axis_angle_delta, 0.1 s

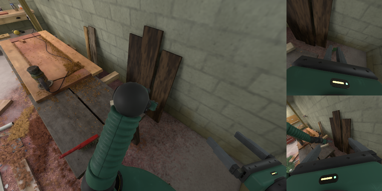R 391 -104 566, 63 71 -32, 71 -69 -12, 110. L 592 268 298, 72 -4 -70, -6 -100 0, 17. Base. Camera 99 42 969, 56 37 -74, 55 -83 0

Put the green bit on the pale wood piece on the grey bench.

right position: 0.0 0.0 0.0; rotation: -0.85 -0.48 0.19 0.1
left position: 0.2 5.6 -1.5; rotation: 0.04 0.04 1.00 5.4; gripper: 0.0
base: 0.0 0.0 0.0
